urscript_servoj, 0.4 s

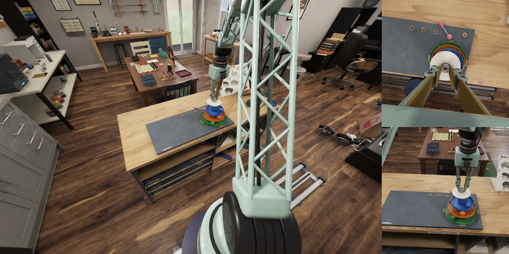R joints 30 38 94 1 48 -30, 741 -399 238, 1 1 -100, 0 -100 -1, 26. Torso joints 160. Camera 51 172 773, 63 -33 -70, -46 -89 0
servoj([0.5156, 0.6600, 1.6373, 0.0156, 0.8446, -0.5256])
rq_move(217)
set_torso([0.160])

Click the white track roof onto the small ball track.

servoj([0.5272, 0.6805, 1.6502, -0.0071, 0.8081, -0.5220])
rq_move(234)
